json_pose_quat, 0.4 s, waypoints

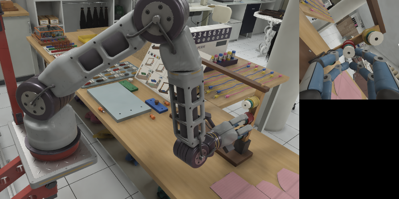R 800 -351 177, 100 0 -2, 2 -47 88, 23, tips 18 -19 147, 18 19 146, -18 7 142, -18 -7 143. Base. Camera 119 -678 648, 54 67 -51, 81 -59 8
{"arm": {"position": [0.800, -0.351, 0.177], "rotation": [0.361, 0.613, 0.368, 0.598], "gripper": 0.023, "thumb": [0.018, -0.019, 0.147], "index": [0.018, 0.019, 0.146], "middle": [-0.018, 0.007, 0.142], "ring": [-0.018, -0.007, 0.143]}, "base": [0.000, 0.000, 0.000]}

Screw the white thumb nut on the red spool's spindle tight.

{"arm": {"position": [0.800, -0.349, 0.175], "rotation": [0.291, 0.652, 0.293, 0.636], "gripper": 0.006, "thumb": [0.018, 0.007, 0.133], "index": [0.018, -0.016, 0.127], "middle": [-0.018, -0.015, 0.129], "ring": [-0.018, 0.016, 0.129]}, "base": [0.000, 0.001, 0.000]}
